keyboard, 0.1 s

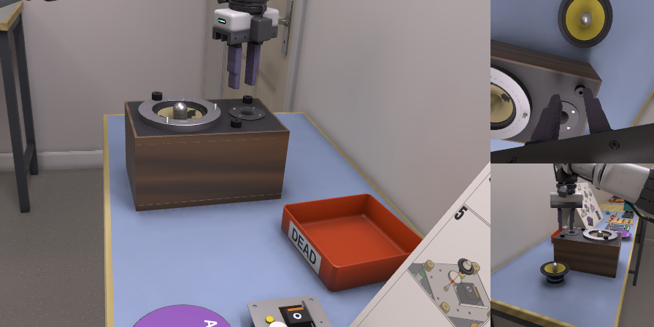R 17 263 870, 1 100 1, 72 -1 70, 29. Base. Camera 433, 4 44 90, 100 -8 0

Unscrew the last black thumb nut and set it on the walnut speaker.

> a9 r2 s3 e10
